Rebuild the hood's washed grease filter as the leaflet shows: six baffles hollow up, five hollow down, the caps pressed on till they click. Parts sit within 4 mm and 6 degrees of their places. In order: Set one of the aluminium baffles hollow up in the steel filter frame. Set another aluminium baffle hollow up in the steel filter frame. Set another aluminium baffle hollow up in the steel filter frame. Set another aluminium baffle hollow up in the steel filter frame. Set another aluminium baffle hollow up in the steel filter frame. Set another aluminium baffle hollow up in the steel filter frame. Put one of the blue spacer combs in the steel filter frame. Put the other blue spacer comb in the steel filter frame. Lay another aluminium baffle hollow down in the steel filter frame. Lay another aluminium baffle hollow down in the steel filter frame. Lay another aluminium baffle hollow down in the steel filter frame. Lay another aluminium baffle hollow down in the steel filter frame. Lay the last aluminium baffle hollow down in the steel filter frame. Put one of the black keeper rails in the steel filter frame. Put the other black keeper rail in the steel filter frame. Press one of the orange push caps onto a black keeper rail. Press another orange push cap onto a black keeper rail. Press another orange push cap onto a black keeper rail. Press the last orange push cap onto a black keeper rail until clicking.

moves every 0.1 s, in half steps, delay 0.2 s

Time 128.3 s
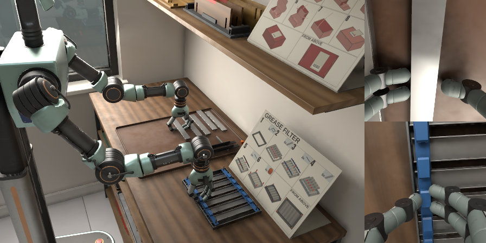C532 R524733487503600501591497541007t500488645i512513646m488513647e444683472 L504741615500600500408500460033t500526629i512476630m488476630e426676597

R497498501t500508497i500494498m500494498 Lt500495501i500504501m500504501
Rt500503499i500498499m500498499
Rt500499500i500501500m500501500 Lt500495500i500505500m500505500
Rt500498500i500502500m500502500 Lt500497500i500505500m500505500
Rt500497500i500503500m500503500 Lt500501499i500501499m500501499
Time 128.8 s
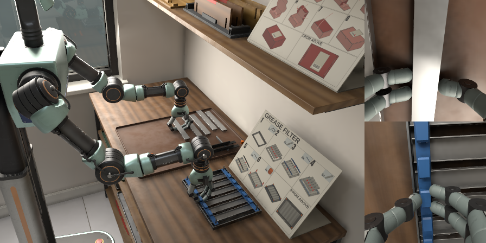C532 R524733488503600501591496541010t500487646i512514647m488514647e444683472 L504740615500600500408500460026t500522630i512479631m488479631e426676597

Rt500496500i500504500m500504500 Lt500498498i500502499m500502499
Rt500496500i500502500m500502500 Lt500495497i500504498m500504498
Rm500501500
Lt500494498i500506499m500506499
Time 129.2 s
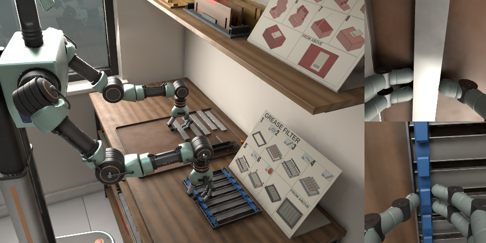C532 R524733488503600501591497541017t500483646i512517647m488517647e444683472 L504741615500600500408500460025t500522629i512480630m488480630e426676597

Lt500494498i500506498m500506498
hold
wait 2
R498496499
R498494499
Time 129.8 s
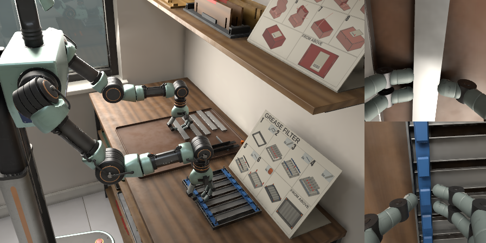C532 R524733488503600501591496541018t500482646i512517647m488517647e444683472 L504741615500600500408500460023t500521629i512481630m488481630e426676597

R498484499
R498472499
R498458499 L496496498
R497452501 L496488498
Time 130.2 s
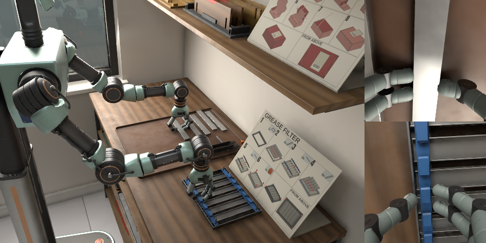C532 R524731487503600501591497541018t500482646i512517647m488517647e444683472 L504741615500600500408500460023t500521629i512481630m488481630e426676597

R497464501 L498464499
R497480501501500498500 L500440500
R497486512508498497500 L499424502500504500500
R496478526519494490500 L500424504500510500500
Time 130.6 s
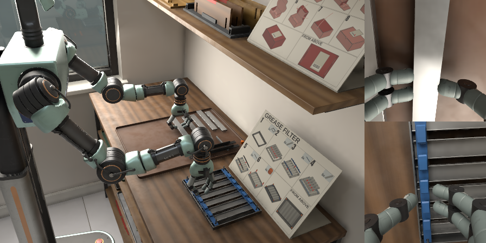C532 R524724488504600501591496541018t500482646i512517647m488517647e446682472 L504736615500600500408500460023t500521629i512481630m488481630e425676597

R490458556536486480500 L502448512500520500500
R477438583553478472500 L504474517499532502500
R455426594563474472500 L502492520499538502500
R433426596567470478500 L504498521500540500500
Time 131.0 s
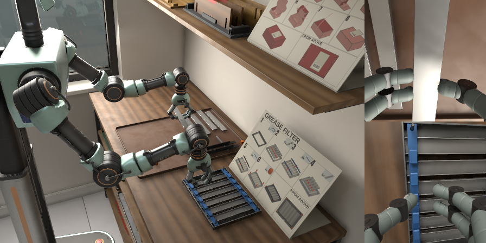C532 R524717497513597520587479545018t500482646i512517647m488517647e443685470 L504724616500600500405501470023t500521629i512481630m488481630e426675598

R407430590566470486500 L504498521502540501500
R387434581566470492500 L504498521502540501500
R373442567562472501500 L504496523501540498500
R370448555559474509500 L504498523501538498500
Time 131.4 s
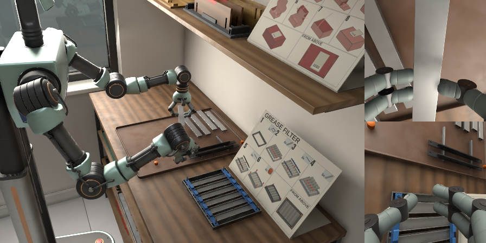C532 R508702517517575564572446543018t500482646i512517647m488517647e431691463 L506724621499600501400499499023t500521629i512481630m488481630e428672601

R365450546558476517500 L504498523500538500500
R365450536557478525500 L502498520500538500500
R365446523560480533500 L502496520498538499500
R371444514560484537500 L502496520500538500500
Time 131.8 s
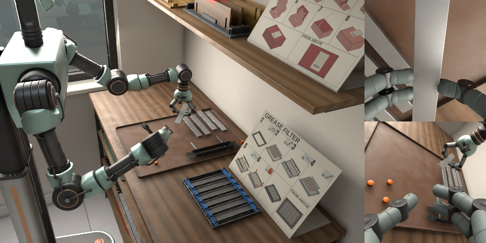C532 R481690529500543590570436531018t500482646i512517647m488517647e413696454 L507724626500600501404499527023t500521629i512481630m488481630e430669603

R405454505546490531500 L501496518500530500500
R441470502530494521500 L500496511500520500500
R474486500517496511500 L500498506501510498500
hold
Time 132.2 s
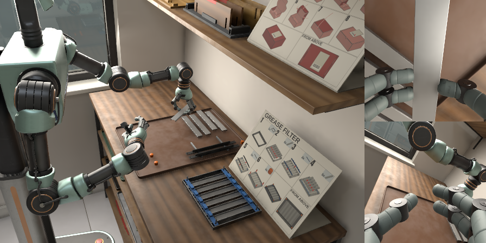C532 R458679532485507599582445516018t500482646i512517647m488517647e395696449 L507723629500600500413500549023t500521629i512481630m488481630e431667606

R498498499 L498498499500500500500
hold
hold
L496498498
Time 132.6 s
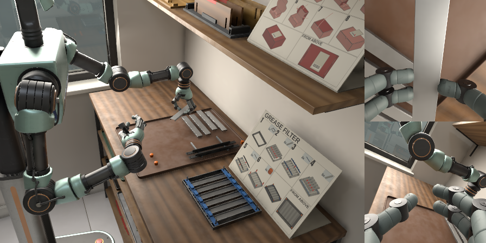C532 R456678532484501599583447514018t500482646i512517647m488517647e392696449 L508723630500600500414500552023t500521629i512481630m488481630e431666607

hold
hold
L499498497
hold
hold
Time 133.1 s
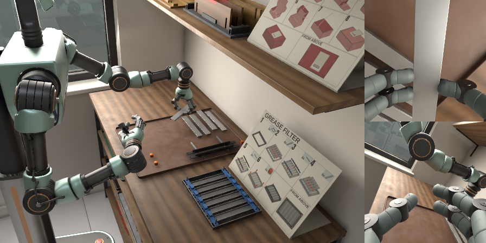C532 R456678532484501599583447514018t500482646i512517647m488517647e392696449 L508724630500600500414500552023t500521629i512481630m488481630e431666607

hold
B499497495
B495487483
B490474465
B485462449
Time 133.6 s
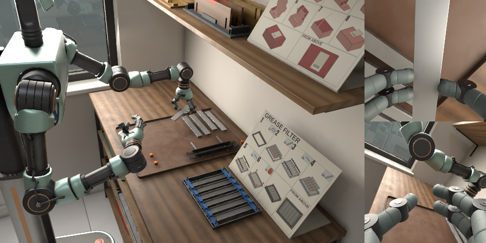C532 R456678532484501599583447514018t500482646i512517647m488517647e392696449 L508724629500600500415500552023t500521629i512481630m488481630e432666606

B481454438
B479451435
B480454437
B484462447
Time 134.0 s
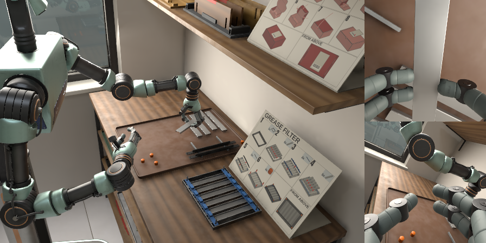C532 R453678500500501600585447501018t500482646i512517647m488517647e374696425 L520724588500600500424500565023t500521629i512481630m488481630e441667572

B490474464
B495487481
B502494487
B512493478
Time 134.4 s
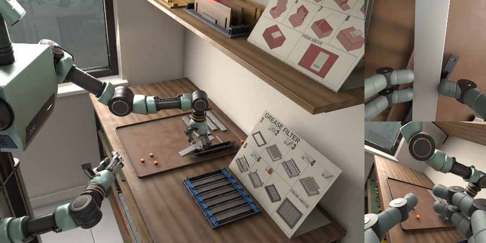C532 R445678473513501599584446490018t500482646i512517647m488517647e361696414 L523723552500600501433499574023t500521629i512481630m488481630e444666553

B521484461
B528477447
B532472437
B532471434
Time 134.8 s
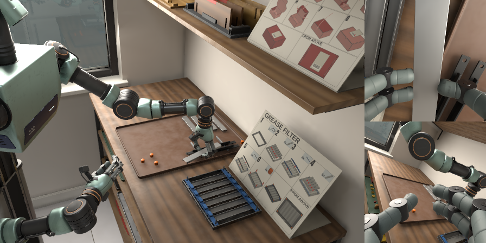C532 R448678466520502598583446485018t500482646i512517647m488517647e360696409 L531724539500600499438501578023t500521629i512481630m488481630e452666542

B529474440
B523479452
B515487468
hold
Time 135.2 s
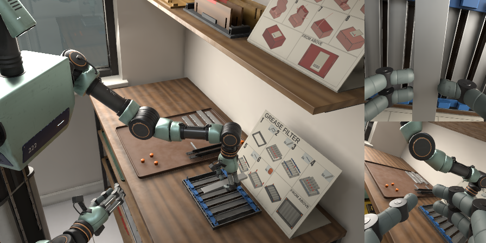C532 R455679434537501593579447469018t500482646i512517647m488517647e356696397 L549724491500600501453499588023t500521629i512481630m488481630e471666512

hold
hold
hold
hold
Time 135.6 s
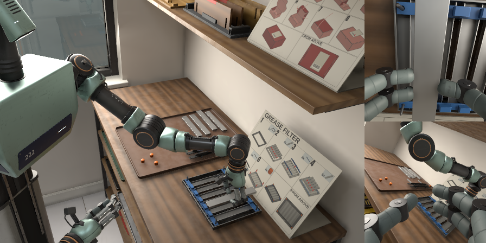C532 R454678426542501591577447465018t500482646i512517647m488517647e354696394 L552723477500600501458499591023t500521629i512481630m488481630e475667502

hold
hold
hold
hold
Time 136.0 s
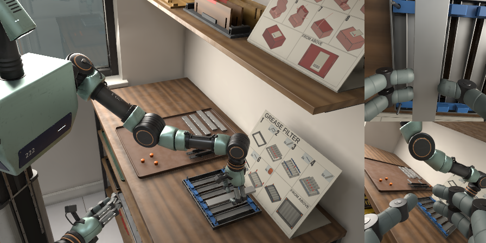C532 R454678427542501591577447465018t500482646i512517647m488517647e355696394 L552724478500600500458500591023t500521629i512481630m488481630e476666502

L497506503
L498520502
L500536502
L500542502498500500500
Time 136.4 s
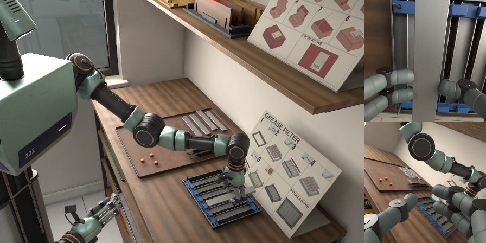C532 R454678427542501591577447465018t500482646i512517647m488517647e355696394 L552724478500600500458500591023t500521629i512481630m488481630e476666502

L498538502
L499528504
L498512502
hold
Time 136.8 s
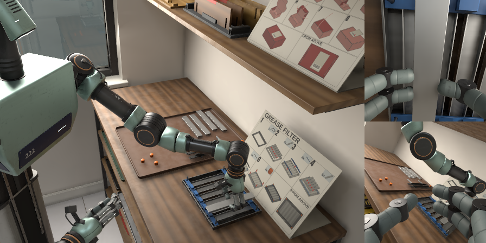C532 R454678427542501591577447465018t500482646i512517647m488517647e355696394 L552733479499600500458500591023t500521629i512481630m488481630e477665502

hold
L496498501
hold
hold
L498500500
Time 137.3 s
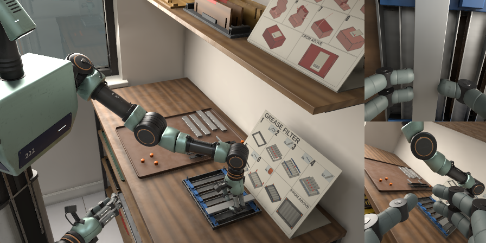C532 R454678427542501591577447465018t500482646i512517647m488517647e355696394 L552734479500600499458500591023t500521629i512481630m488481630e477665502

L498504500500502498500
L498508498
L496512501
L498510500
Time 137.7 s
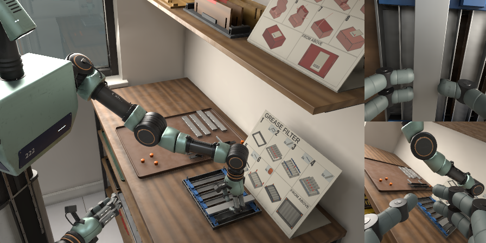C532 R454678427542501591577447465018t500482646i512517647m488517647e355696394 L553736479500600499459501591023t500521629i512481630m488481630e477665502

L498506500
hold
hold
hold
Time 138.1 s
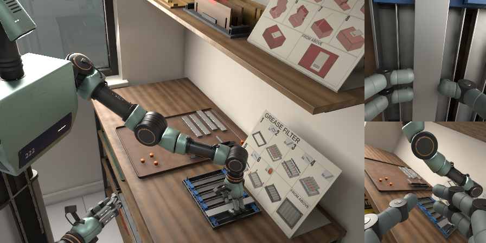C532 R454678427542501591577447465018t500482646i512517647m488517647e355696394 L553738479500600499459501591023t500521629i512481630m488481630e477664501

hold
hold
L496496501
hold
L498496502
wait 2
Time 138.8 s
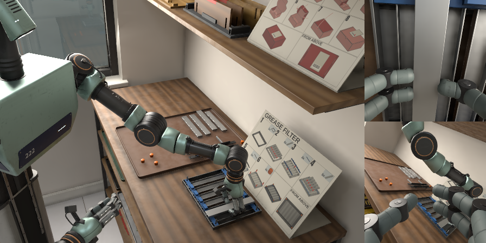C532 R454678427542501591577447465018t500482646i512517647m488517647e355696394 L553738479500600499459501591023t500521629i512481630m488481630e477664501

Lt500495499i500504499m500504499
L496496501t500498500i500502500m500501500
Lt500501500i500499500m500499500
Lt500502499i500498499m500498499
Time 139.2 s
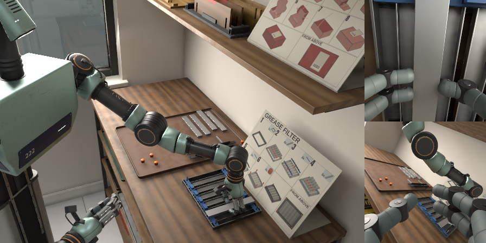C532 R454678427542501591577447465018t500482646i512517647m488517647e355696394 L553738479500600499459501591024t500522629i512481630m488481630e477664501

Lt500503499i500497499m500497499
Lt500503500i500497500m500497500
Lt500502500
Li500498500
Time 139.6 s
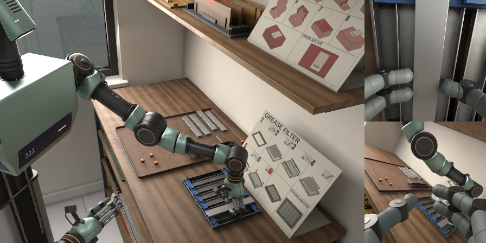C532 R454678427542501591577447465018t500482646i512517647m488517647e355696394 L553737479500600499459501591029t500524629i512478630m488478630e477664501

Li500498500m500499500
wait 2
L498496500
L498492500
L496480501
L497464503500498500500
